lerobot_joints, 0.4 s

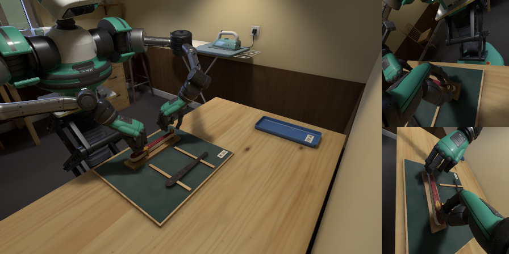R joints 84 53 -85 118 -113 52 -161, 470 -64 70, 0 0 -100, 64 77 0, 0, tips 15 41 124, 24 50 125, 7 50 126, -10 41 60, -22 40 55. L joints 98 37 -100 81 128 -84 -98, 472 109 71, -1 1 -100, 72 69 0, 29, tips 15 -25 124, 24 -69 125, 6 -68 125, -10 -40 66, -21 -39 59. Torso joints 218. Base. Camera 981 -398 508, -54 66 -52, 78 63 -1
{"right_j1.pos": 83.7, "right_j2.pos": 53.2, "right_j3.pos": -85.2, "right_j4.pos": 118.1, "right_j5.pos": -113.0, "right_j6.pos": 52.1, "right_j7.pos": -161.2, "right_grip.pos": 0, "right_thumb_x.pos": 15.2, "right_thumb_y.pos": 41.1, "right_thumb_z.pos": 124.4, "right_index_x.pos": 23.6, "right_index_y.pos": 50.4, "right_index_z.pos": 125.3, "right_middle_x.pos": 6.6, "right_middle_y.pos": 50.2, "right_middle_z.pos": 125.5, "right_ring_x.pos": -9.8, "right_ring_y.pos": 41.2, "right_ring_z.pos": 60.5, "right_little_x.pos": -21.5, "right_little_y.pos": 40.4, "right_little_z.pos": 54.9, "left_j1.pos": 98.3, "left_j2.pos": 36.5, "left_j3.pos": -100.1, "left_j4.pos": 80.8, "left_j5.pos": 128.1, "left_j6.pos": -83.6, "left_j7.pos": -97.6, "left_grip.pos": 30, "left_thumb_x.pos": 15.4, "left_thumb_y.pos": -24.9, "left_thumb_z.pos": 124.0, "left_index_x.pos": 23.6, "left_index_y.pos": -68.8, "left_index_z.pos": 125.3, "left_middle_x.pos": 6.0, "left_middle_y.pos": -68.5, "left_middle_z.pos": 125.4, "left_ring_x.pos": -10.0, "left_ring_y.pos": -40.3, "left_ring_z.pos": 65.8, "left_little_x.pos": -21.3, "left_little_y.pos": -39.4, "left_little_z.pos": 59.1, "t1.pos": 217.8, "forward.pos": 0.0, "left.pos": 0.0, "turn_left.pos": 0.0}

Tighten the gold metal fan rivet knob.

{"right_j1.pos": 82.7, "right_j2.pos": 53.1, "right_j3.pos": -85.7, "right_j4.pos": 117.7, "right_j5.pos": -114.2, "right_j6.pos": 51.2, "right_j7.pos": -161.1, "right_grip.pos": 0, "right_thumb_x.pos": 15.3, "right_thumb_y.pos": 44.8, "right_thumb_z.pos": 123.4, "right_index_x.pos": 23.7, "right_index_y.pos": 48.8, "right_index_z.pos": 124.9, "right_middle_x.pos": 6.3, "right_middle_y.pos": 48.7, "right_middle_z.pos": 124.8, "right_ring_x.pos": -9.9, "right_ring_y.pos": 41.3, "right_ring_z.pos": 60.2, "right_little_x.pos": -21.2, "right_little_y.pos": 40.4, "right_little_z.pos": 54.9, "left_j1.pos": 97.7, "left_j2.pos": 36.4, "left_j3.pos": -100.1, "left_j4.pos": 80.6, "left_j5.pos": 127.7, "left_j6.pos": -83.2, "left_j7.pos": -97.9, "left_grip.pos": 21, "left_thumb_x.pos": 15.5, "left_thumb_y.pos": -29.7, "left_thumb_z.pos": 123.2, "left_index_x.pos": 23.6, "left_index_y.pos": -66.8, "left_index_z.pos": 124.8, "left_middle_x.pos": 6.0, "left_middle_y.pos": -65.3, "left_middle_z.pos": 124.6, "left_ring_x.pos": -10.0, "left_ring_y.pos": -40.4, "left_ring_z.pos": 64.8, "left_little_x.pos": -21.1, "left_little_y.pos": -39.5, "left_little_z.pos": 59.1, "t1.pos": 217.8, "forward.pos": -0.1, "left.pos": 0.2, "turn_left.pos": 0.0}
